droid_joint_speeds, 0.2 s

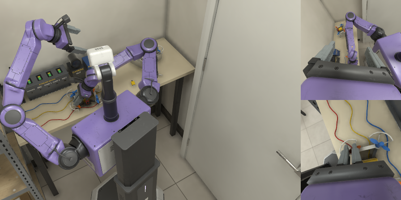R joints 120 49 69 134 77 52 12, 403 -19 59, 28 52 -81, 88 -47 0, 12. L joints 146 24 98 74 130 94 -74, 306 -62 512, -6 -78 -63, -86 36 -37, 94. Torso joints 627. Base. Camera -637 470 1318, 46 -48 -75, -71 -71 2

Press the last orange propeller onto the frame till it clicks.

[-0.02, -0.01, -0.02, 0.00, -0.03, -0.02, 0.02, 1.00, 0.00, 0.00, 0.00, -0.01, 0.00, 0.00, 0.00, 0.00, 0.000, 0.000, 0.000, 0.00]
